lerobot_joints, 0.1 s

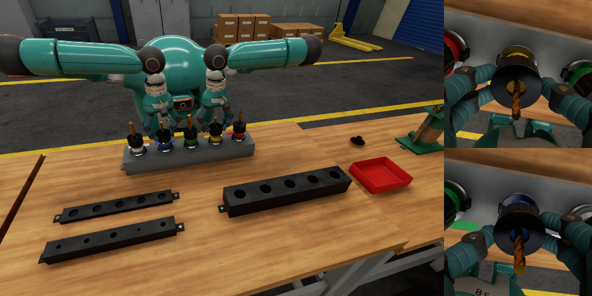R joints 129 61 -79 128 -68 84 -9, 349 -80 125, 0 0 -100, 22 -98 0, 37, tips 0 -27 145, 12 28 146, -12 26 146. L joints 124 64 -74 129 -69 88 12, 351 98 125, -1 0 -100, 16 -99 -1, 37, tips 0 27 145, 12 -27 146, -12 -27 146. Torso joints 408. Base. Camera 969 -61 549, -74 22 -63, 26 96 3
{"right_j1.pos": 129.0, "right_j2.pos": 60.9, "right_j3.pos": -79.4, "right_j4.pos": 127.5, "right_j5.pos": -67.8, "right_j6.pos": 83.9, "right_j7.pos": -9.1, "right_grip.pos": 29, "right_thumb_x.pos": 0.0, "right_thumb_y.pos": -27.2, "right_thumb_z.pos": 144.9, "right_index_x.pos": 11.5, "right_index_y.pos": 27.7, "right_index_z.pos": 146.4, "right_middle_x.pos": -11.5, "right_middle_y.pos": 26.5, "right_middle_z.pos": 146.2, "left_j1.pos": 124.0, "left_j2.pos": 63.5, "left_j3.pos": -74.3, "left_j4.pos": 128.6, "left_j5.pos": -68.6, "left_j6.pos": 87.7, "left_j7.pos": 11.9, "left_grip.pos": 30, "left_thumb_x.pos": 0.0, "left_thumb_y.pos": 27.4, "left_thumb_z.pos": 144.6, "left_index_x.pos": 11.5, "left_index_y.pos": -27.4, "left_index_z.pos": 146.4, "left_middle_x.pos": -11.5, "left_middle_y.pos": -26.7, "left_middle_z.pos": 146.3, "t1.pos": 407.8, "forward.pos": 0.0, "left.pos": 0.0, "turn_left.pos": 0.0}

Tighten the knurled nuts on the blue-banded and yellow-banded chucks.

{"right_j1.pos": 130.7, "right_j2.pos": 60.9, "right_j3.pos": -81.7, "right_j4.pos": 127.0, "right_j5.pos": -67.3, "right_j6.pos": 82.5, "right_j7.pos": 15.6, "right_grip.pos": 18, "right_thumb_x.pos": 0.0, "right_thumb_y.pos": 1.5, "right_thumb_z.pos": 132.8, "right_index_x.pos": 11.5, "right_index_y.pos": 3.6, "right_index_z.pos": 138.4, "right_middle_x.pos": -11.5, "right_middle_y.pos": 4.3, "right_middle_z.pos": 138.8, "left_j1.pos": 120.6, "left_j2.pos": 63.1, "left_j3.pos": -70.5, "left_j4.pos": 128.5, "left_j5.pos": -69.6, "left_j6.pos": 89.8, "left_j7.pos": -13.4, "left_grip.pos": 18, "left_thumb_x.pos": 0.0, "left_thumb_y.pos": -0.5, "left_thumb_z.pos": 133.3, "left_index_x.pos": 11.5, "left_index_y.pos": -3.6, "left_index_z.pos": 139.1, "left_middle_x.pos": -11.5, "left_middle_y.pos": -4.5, "left_middle_z.pos": 138.7, "t1.pos": 408.0, "forward.pos": -0.1, "left.pos": 0.1, "turn_left.pos": 0.0}
